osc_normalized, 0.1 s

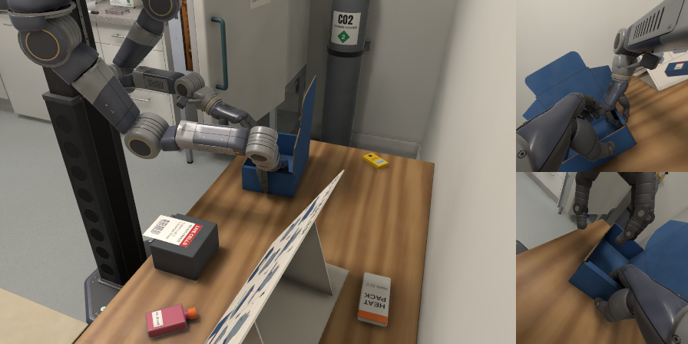R 489 19 825, 1 0 -100, -16 99 0, 3, tips 16 41 122, 23 60 124, 5 60 124, -12 60 120, -28 60 110. L 400 54 919, 40 -20 -89, -91 -6 -40, 53, tips 15 -13 124, 21 -80 125, 4 -81 125, -13 -81 121, -28 -84 110. Base. Camera 841 -853 1507, -33 76 -56, 92 39 -1

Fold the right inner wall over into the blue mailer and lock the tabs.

[0.000, -0.004, 0.007, 0.000, 0.000, 0.000, 1.00, 0.000, 0.000, 0.000, -0.003, -0.009, -0.004, 0.000, -0.008, -0.008, -0.001, -0.009, -0.003, 0.000, 0.000, 0.000, 0.000, 0.000, 0.000, 0.000, 0.000, 0.000, -0.09, 0.000, 0.000, 0.000, 0.000, 0.000, 0.000, 0.000, 0.000, 0.000, 0.000, 0.000, 0.000, 0.000, 0.000, 0.000, 0.000, 0.000, 0.000]
